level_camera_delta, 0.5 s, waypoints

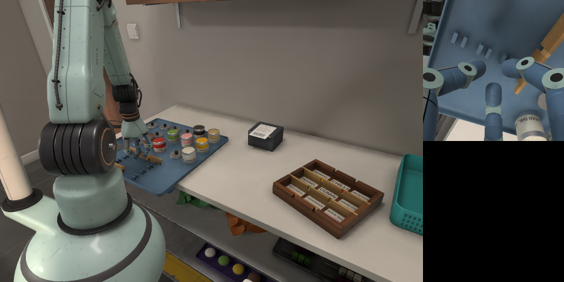R -304 517 844, -1 100 3, 60 -1 80, 20, tips 0 -17 147, 15 9 146, -16 9 146. Base. Camera 605, -3 49 87, 100 6 0

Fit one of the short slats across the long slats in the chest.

R342510554498494498499t500501500i500500500m501500500
